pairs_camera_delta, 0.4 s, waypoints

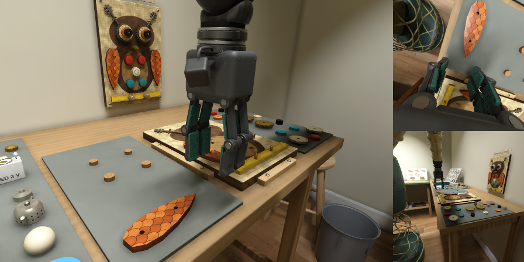R 27 34 343, -3 94 34, -74 -25 62, 53. Camera 1008, 3 -94 -34

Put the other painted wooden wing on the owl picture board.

position x=-83 y=+36 z=-74 rotation rx=+0.0 ry=-3.5 rz=-1.0
